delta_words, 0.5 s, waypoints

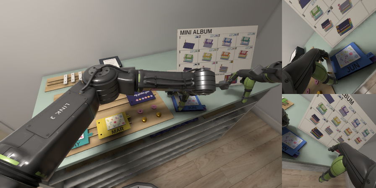R 407 374 380, 0 100 0, -6 0 100, 96, tips 15 -10 124, 23 99 126, 6 104 125, -10 41 66, -22 39 60. L 168 436 383, -10 100 -1, 11 0 -99, 83, tips 15 0 125, 21 -99 125, 4 -96 126, -12 -93 122, -28 -95 107. Base. Head 6 46. Camera 1270, 0 72 70, 100 0 0

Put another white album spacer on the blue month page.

R right 0 tipaway 0t500500500i500504498m500500500r500500500l500500499 L down 6 tipaway 0 close 14t501497500i499504501m500500500r500500500l500500500 B500500500
